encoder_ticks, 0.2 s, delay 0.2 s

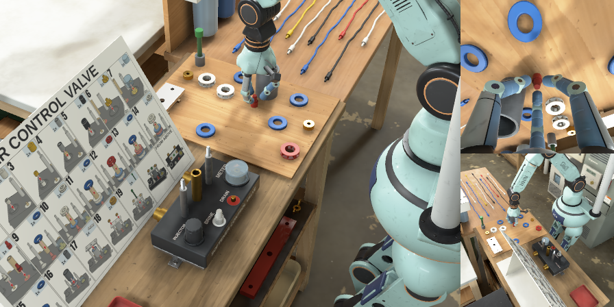R joints 11 34 112 3 28 -38, 443 -86 47, 0 1 -100, 91 42 0, 23, tips 0 -20 147, 16 9 147, -17 10 147. Torso joints 309. Base. Camera -49 1047 1067, 31 -63 -71, -89 -45 1
2171,2435,3327,2080,2372,1618,23,0,-20,147,16,9,147,-17,10,147,309,0,0,2048

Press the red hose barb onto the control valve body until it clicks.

2171,2439,3328,2080,2366,1618,7,0,-13,147,8,5,147,-10,6,147,309,0,0,2048
